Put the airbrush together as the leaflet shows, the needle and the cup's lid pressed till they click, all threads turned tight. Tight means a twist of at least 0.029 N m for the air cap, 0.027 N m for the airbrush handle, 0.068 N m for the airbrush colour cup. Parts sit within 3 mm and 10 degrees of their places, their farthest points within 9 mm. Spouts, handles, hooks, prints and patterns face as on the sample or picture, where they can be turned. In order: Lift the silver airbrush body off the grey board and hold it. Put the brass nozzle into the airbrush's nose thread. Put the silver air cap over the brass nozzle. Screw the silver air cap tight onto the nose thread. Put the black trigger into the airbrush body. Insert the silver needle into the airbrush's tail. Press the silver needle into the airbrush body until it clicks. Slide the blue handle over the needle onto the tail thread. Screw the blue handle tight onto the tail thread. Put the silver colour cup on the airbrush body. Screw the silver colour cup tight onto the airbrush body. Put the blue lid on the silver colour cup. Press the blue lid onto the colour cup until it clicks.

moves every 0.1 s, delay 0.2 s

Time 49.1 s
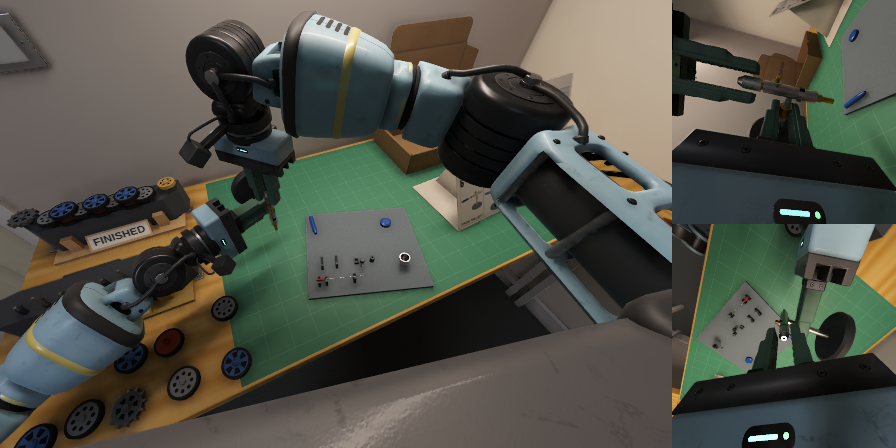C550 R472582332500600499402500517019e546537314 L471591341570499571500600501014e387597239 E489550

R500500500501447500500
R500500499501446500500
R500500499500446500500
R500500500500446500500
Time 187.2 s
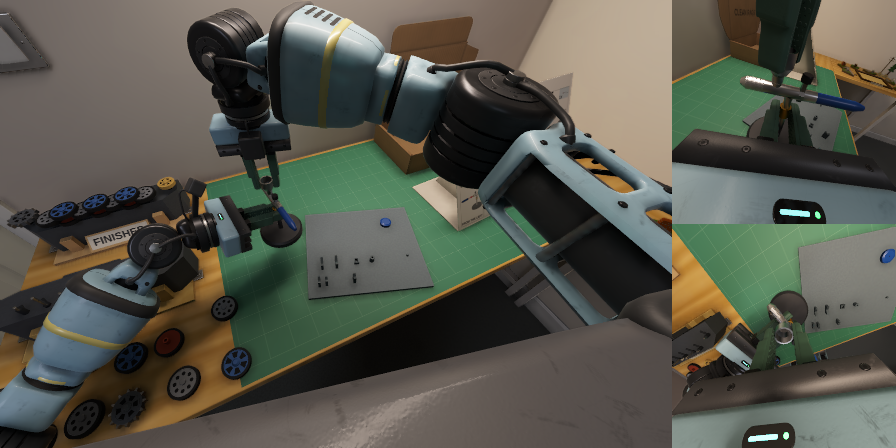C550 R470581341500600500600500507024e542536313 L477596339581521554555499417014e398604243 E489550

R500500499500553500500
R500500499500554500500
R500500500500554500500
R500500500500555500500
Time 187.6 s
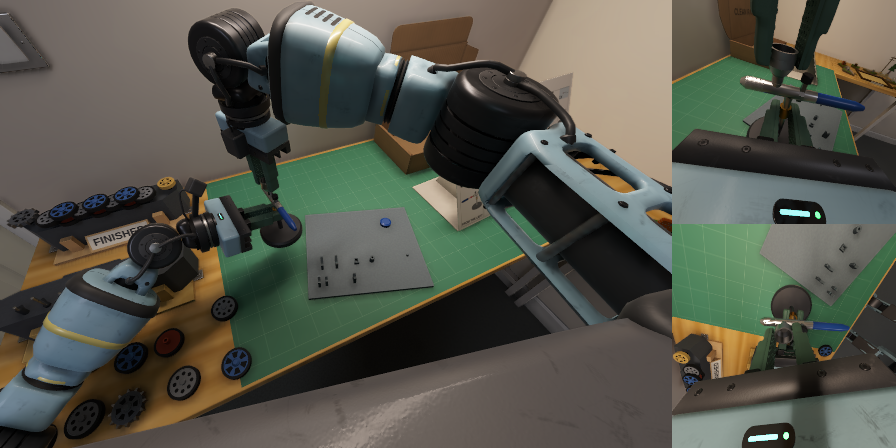C550 R470582341500600500566500425024e542536313 L477596339581521554555499417014e398604243 E489550

R500500500500554499500
R500500500500554499500
R500500499501554500500
R500500499501554500500
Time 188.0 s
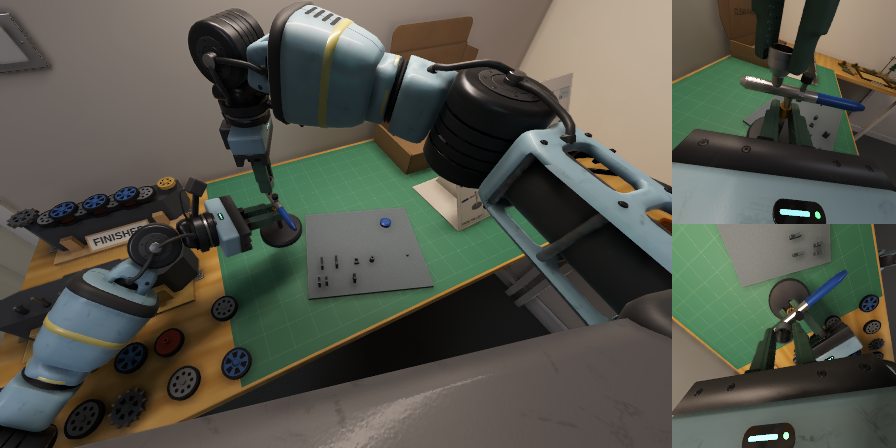C550 R470582341500600499499499400024e541536313 L477596339581521554555499417014e398604243 E489550

R500500500500553500500
R500500500500553500500
R500500500500554500500
R500500499500554500500
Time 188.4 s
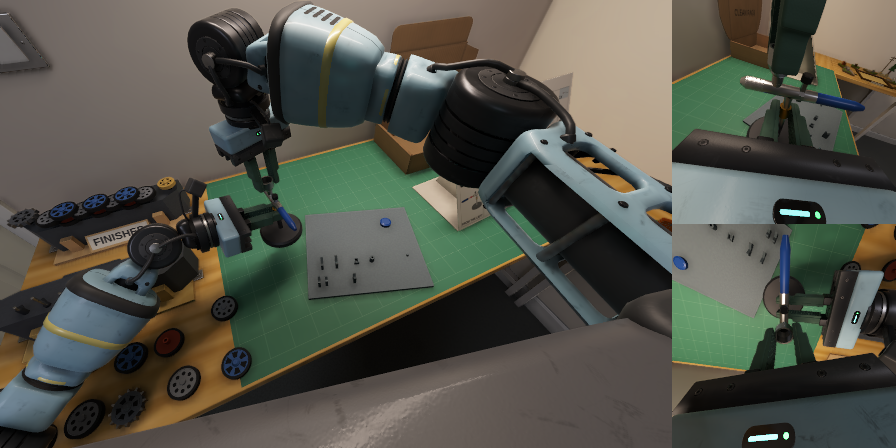C550 R470582341500600499420500440024e541536313 L477596339581521554556499417014e398604243 E489550

R500500499500554499500
R500500499500554499500
R500500500501555500500
R501500500501554500500
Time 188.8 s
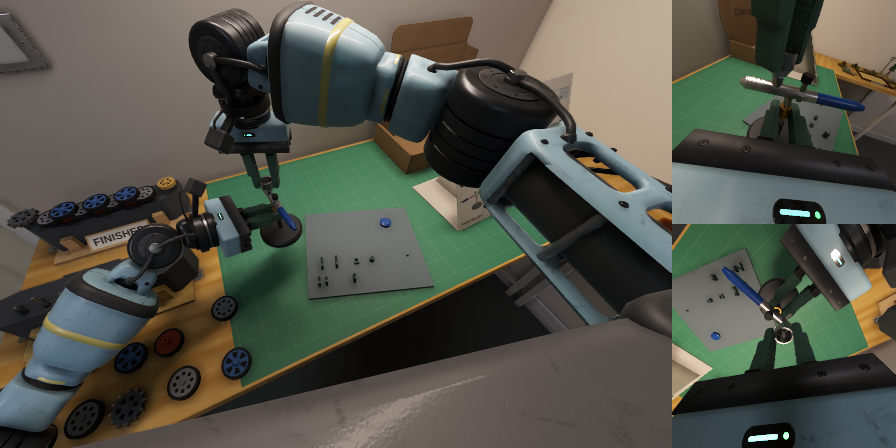C550 R470582341500600499401500517024e541536313 L477596339581521554556499417014e398604242 E489550

R501500500500554500500
R500500499500554500500
R500500499500552499500
R500500499500545499500
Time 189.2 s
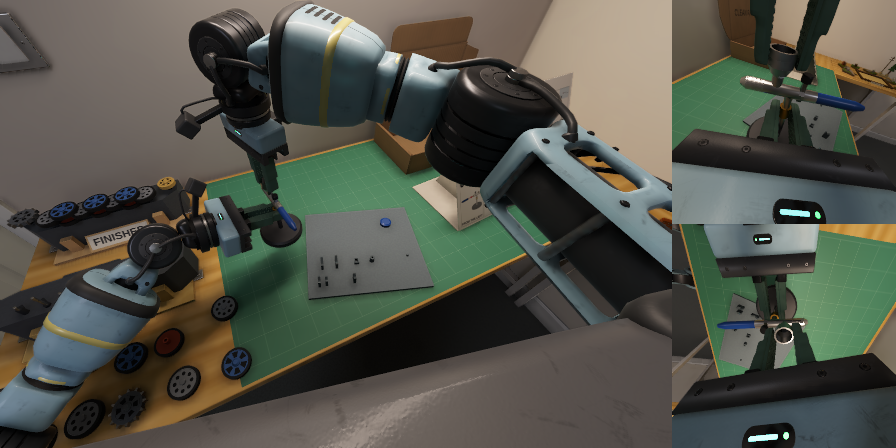C550 R470582341500600499446500584024e542535313 L477596339581521554555499417014e398604243 E489550

R500500500500533500507
R500500500500506500500
R500500500500480500500
R500500500500462500500
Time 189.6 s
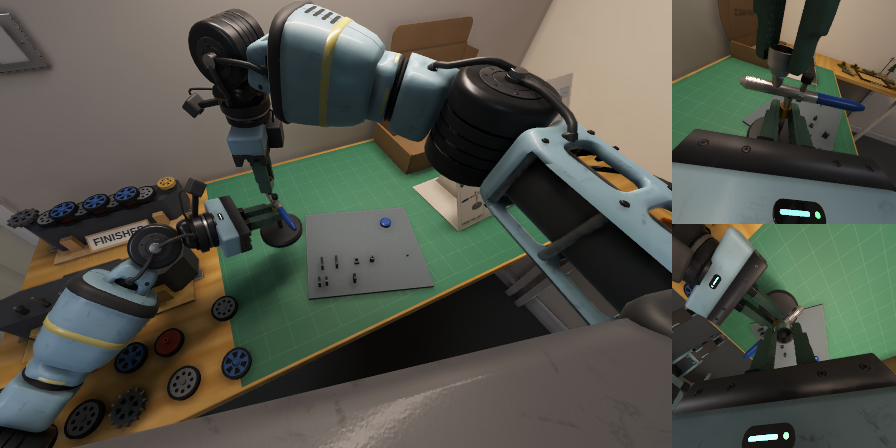C550 R470582341500600499499501600030e542535313 L477596339581521554555499417014e398604243 E489550

R500500499500451500500
R500499499500448501500
R500499500500448501500
R500500500500447500500
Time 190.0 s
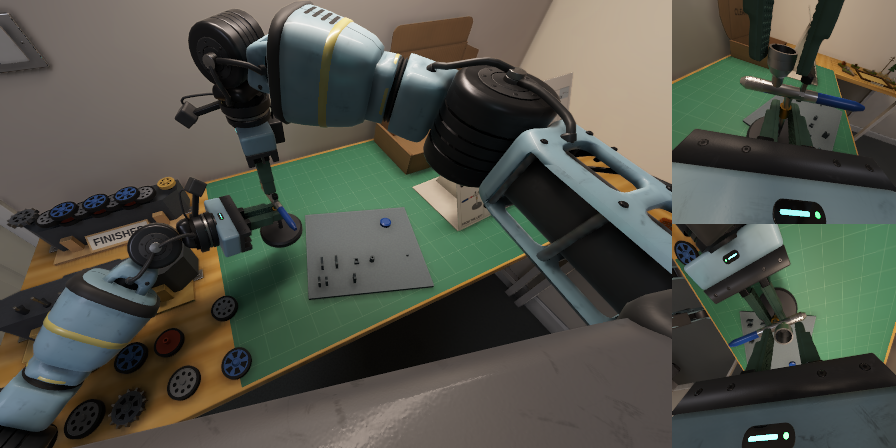C550 R470582341500600499443501582031e542536313 L477596339581521554555499417014e398604243 E489550

R500500499501448500500
R500500499500448501500
R500500500500447500500
R500500500500447500500
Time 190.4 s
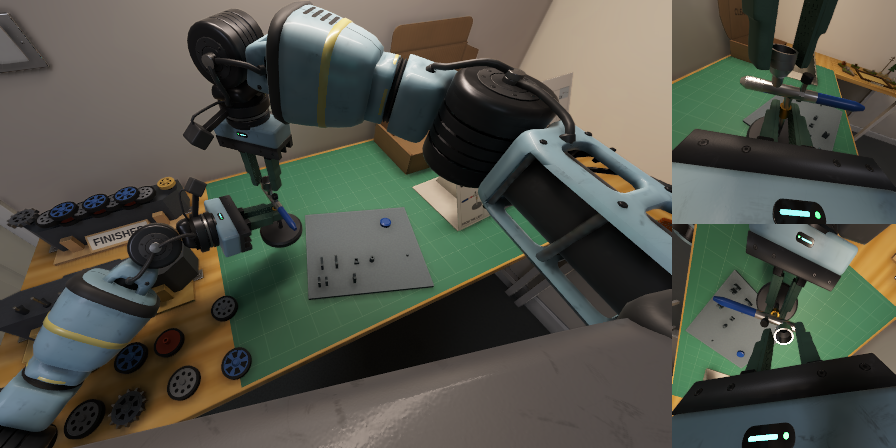C550 R470582341500600500401500517031e542536313 L477596339581521554555499417014e398604243 E489550

R500499500500449500500
R500499500500456501500
R500500499500466501500
R500500499500482500500
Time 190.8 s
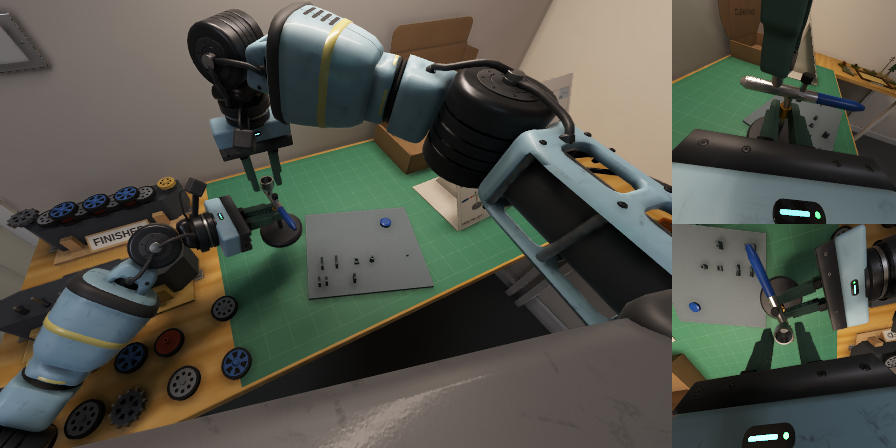C550 R470582341501600499418500443031e541536313 L477596339581521554555499417014e398604243 E489550

R500500500500494500500
hold
hold
R500499499500513500491
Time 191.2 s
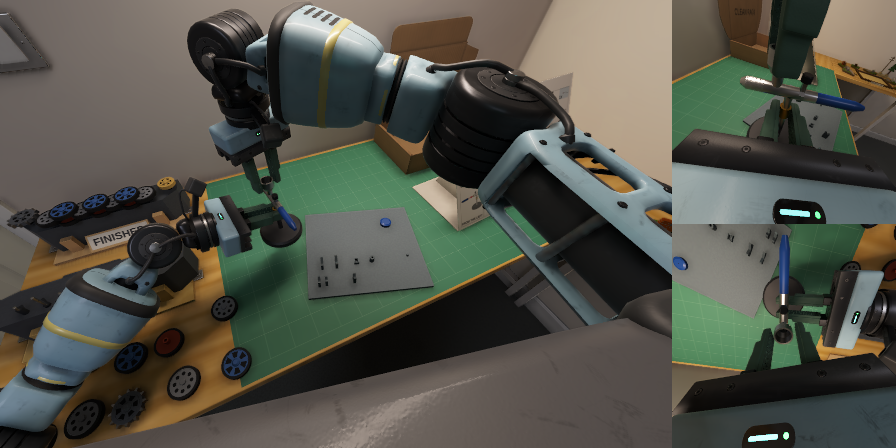C550 R470582341500600499434500425031e541536313 L477596339581521554555499417014e398604243 E489550

R500499499500526500500
R501500500500537500500
R500500499500545500500
R500500500500548499500
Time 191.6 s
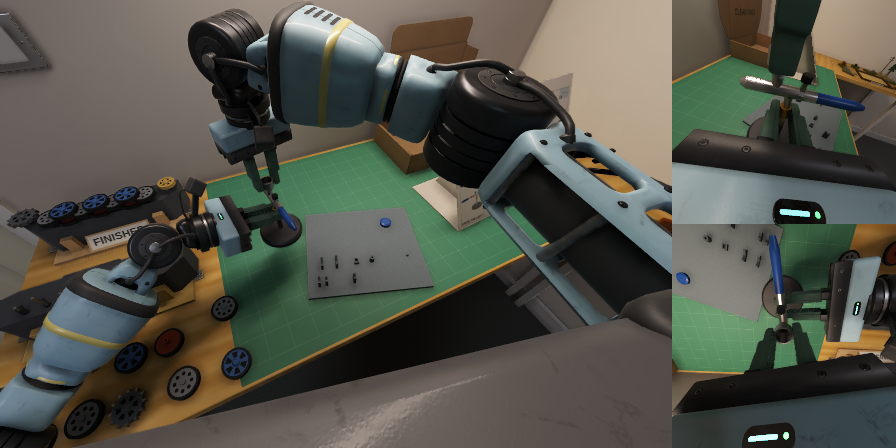C550 R470582341500600499417500445023e542536313 L477596339581521554555499417014e398604243 E489550

R500500500500550499500
R500500499500550500500
R500500499500549500500
R500500499500550500500
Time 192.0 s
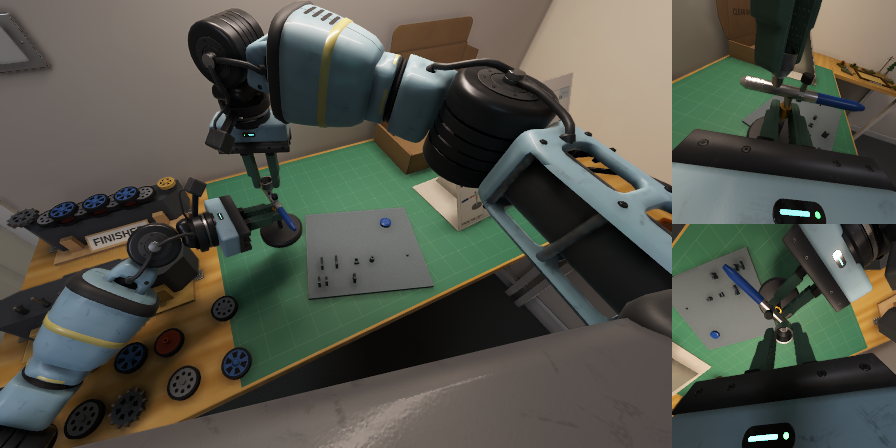C550 R470582341500600499401500513024e542536313 L477596339582521553555499416014e398604243 E489550

R500500500500550500500
R500500500500550500500
R500500500500549500500
R500500500500542500500
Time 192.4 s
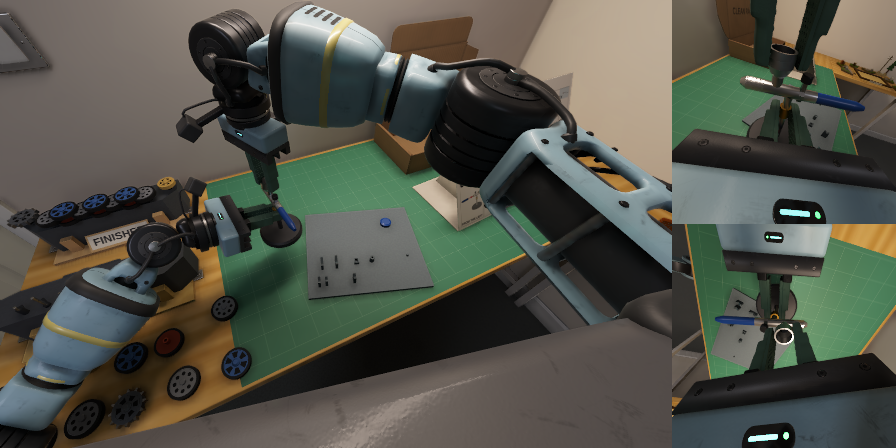C550 R470582341500600499435501576024e542536313 L477596339582522553555499416014e398604243 E489550

R500500500500532500500
R500500500500519500500 L499498500501498499500
hold
hold
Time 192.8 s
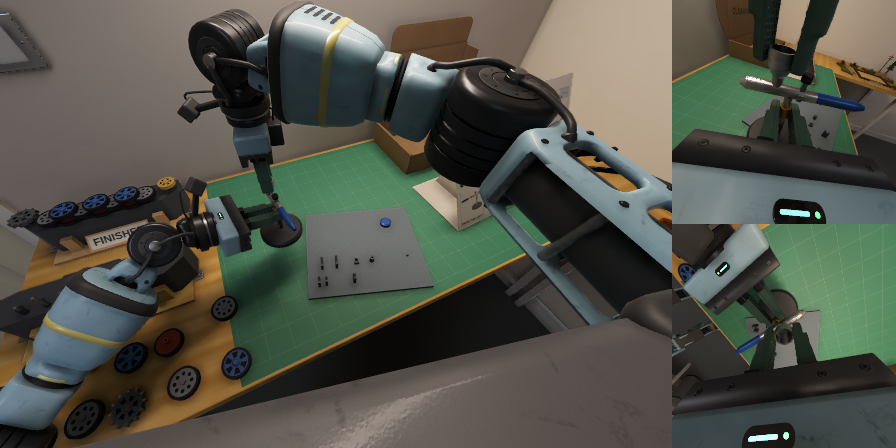C550 R470582341500600499485501599024e542535313 L477596339582521553555499416014e398604243 E489550

R501500500500501500515
hold
hold
R500499499 L500499499
